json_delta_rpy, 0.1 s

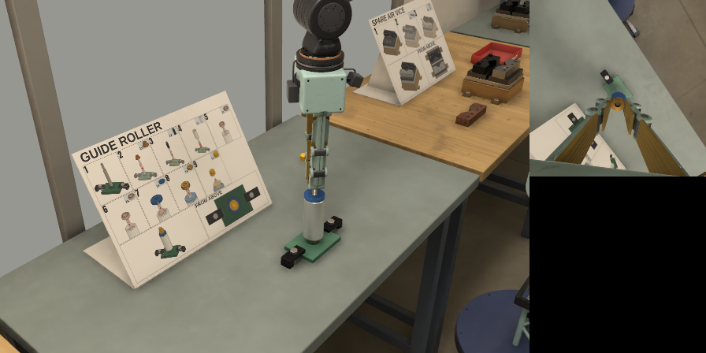R 679 -403 188, 0 0 -100, 70 71 0, 30. Camera 1548 197 816, -65 -56 -52, -64 77 -1

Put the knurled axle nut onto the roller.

{"arm": {"position": {"x": 0.2, "y": 0.5, "z": -4.3}, "grip": 0.00}}
